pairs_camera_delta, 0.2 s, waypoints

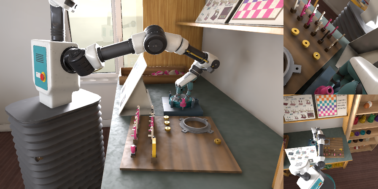R 214 24 1060, 2 94 35, -98 9 -20, 4, tips 15 34 124, 15 61 125, 7 45 63, -10 43 55, -22 42 51. Base. Camera 477, -2 -94 -34

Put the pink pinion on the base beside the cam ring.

position x=+0 y=+6 z=+2 grip=-4 thumb thumb_x=+1 thumb_y=+12 thumb_z=-4 index index_x=+2 index_y=-12 index_z=-4 middle middle_x=+0 middle_y=+0 middle_z=+0 ring ring_x=+0 ring_y=+0 ring_z=+0 little little_x=+0 little_y=+0 little_z=+0 | base forward=+0 left=+0 turn_left=+0.0
